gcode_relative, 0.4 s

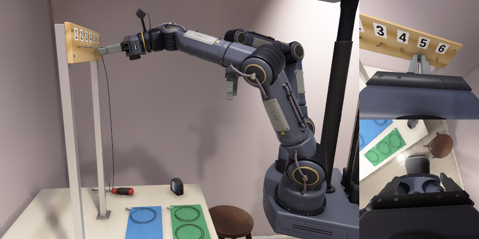R 336 -55 1233, 0 0 -100, 0 -100 0, 110. L 697 309 1401, 88 42 -21, 45 -87 18, 10. Camera 175 1049 1395, 32 -92 -24, -94 -34 1

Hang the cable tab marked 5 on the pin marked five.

T2 G91 G1 X3.6 Y1.7 Z-1.6 A3.6 B-7.1 C-0.1 S7.4
